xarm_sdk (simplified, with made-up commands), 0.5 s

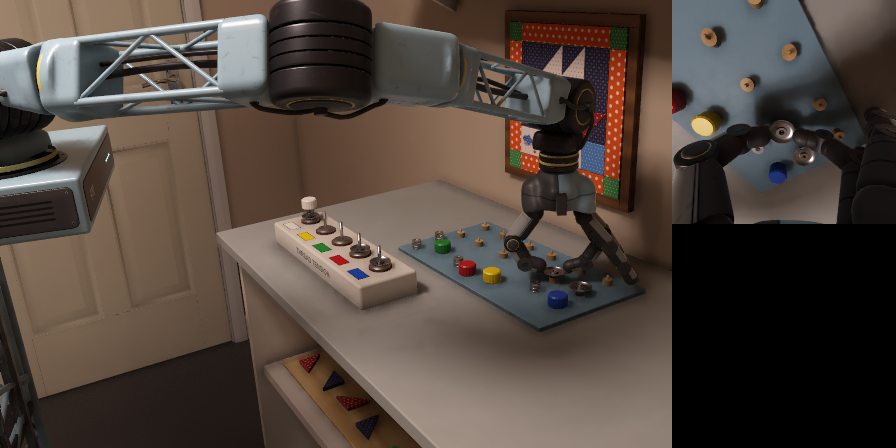R 878 -68 29, 0 0 -100, 93 -37 0, 25, tips 0 -28 158, 30 109 169, 0 21 159, -30 111 168. Base. Camera 351 -1066 541, 15 93 -35, 98 -19 -8
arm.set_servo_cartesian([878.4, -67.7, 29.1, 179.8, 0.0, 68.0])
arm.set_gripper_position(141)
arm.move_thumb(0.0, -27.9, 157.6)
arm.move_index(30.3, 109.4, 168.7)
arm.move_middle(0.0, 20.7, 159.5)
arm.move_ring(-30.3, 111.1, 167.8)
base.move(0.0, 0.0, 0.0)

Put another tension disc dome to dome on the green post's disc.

arm.set_servo_cartesian([823.5, -27.8, 94.9, 179.8, -0.1, 73.1])
arm.set_gripper_position(59)
arm.move_thumb(0.0, -25.3, 156.4)
arm.move_index(30.3, 101.2, 173.1)
arm.move_middle(0.0, 16.8, 158.1)
arm.move_ring(-30.3, 103.6, 172.3)
base.move(-0.1, 0.0, 0.0)
